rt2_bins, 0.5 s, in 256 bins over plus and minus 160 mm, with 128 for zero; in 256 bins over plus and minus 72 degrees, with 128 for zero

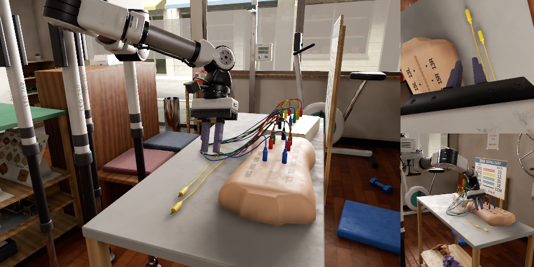R 609 -228 884, 4 -42 -91, -99 13 -10, 22. Base. Camera 847 -860 1130, -37 88 -30, 92 38 -3

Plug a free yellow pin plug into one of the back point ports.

0 94 124 90 96 139 137 203 128 128 128
